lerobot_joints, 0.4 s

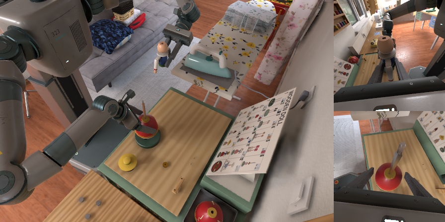R joints 66 50 -82 132 -123 61 -153, 517 -96 911, 31 48 -82, 84 -54 0, 114. L joints 95 58 -96 113 144 -50 113, 511 106 1104, -15 -85 -50, -98 17 0, 38. Torso joints 721. Base. Camera 802 -530 1664, -24 56 -80, 92 40 1
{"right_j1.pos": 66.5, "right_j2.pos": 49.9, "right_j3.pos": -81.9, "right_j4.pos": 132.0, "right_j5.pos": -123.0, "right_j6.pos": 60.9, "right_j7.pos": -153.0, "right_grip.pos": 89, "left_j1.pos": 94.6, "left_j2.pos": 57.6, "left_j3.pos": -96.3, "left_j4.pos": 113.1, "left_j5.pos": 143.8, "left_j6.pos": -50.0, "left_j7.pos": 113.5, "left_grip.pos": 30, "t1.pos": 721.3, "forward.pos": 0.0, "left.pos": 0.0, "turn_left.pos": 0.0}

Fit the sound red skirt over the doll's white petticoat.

{"right_j1.pos": 70.5, "right_j2.pos": 53.9, "right_j3.pos": -81.1, "right_j4.pos": 135.9, "right_j5.pos": -118.0, "right_j6.pos": 61.7, "right_j7.pos": -153.1, "right_grip.pos": 89, "left_j1.pos": 94.7, "left_j2.pos": 57.6, "left_j3.pos": -96.3, "left_j4.pos": 113.2, "left_j5.pos": 143.8, "left_j6.pos": -49.9, "left_j7.pos": 113.5, "left_grip.pos": 23, "t1.pos": 721.4, "forward.pos": 0.0, "left.pos": 0.1, "turn_left.pos": 0.0}
